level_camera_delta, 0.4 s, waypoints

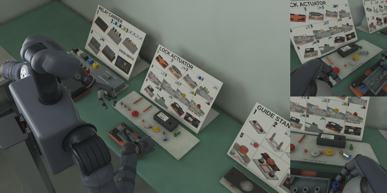R -25 1346 928, -20 89 41, 88 -3 48, 8, tips 16 31 123, 15 64 125, 7 45 62, -10 42 56, -22 41 51. L -184 1265 1114, 24 81 -54, -91 0 -41, 14, tips 15 -26 125, 16 -67 125, 6 -44 74, -10 -40 66, -22 -39 60. Camera 1388, 0 73 68, 100 1 0

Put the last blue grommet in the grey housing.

R501489501501500499508t498492501i500501500m500500500r500499501l500500500 L501500500501499500501t500500499i500500500m500501500r500500500l500500500
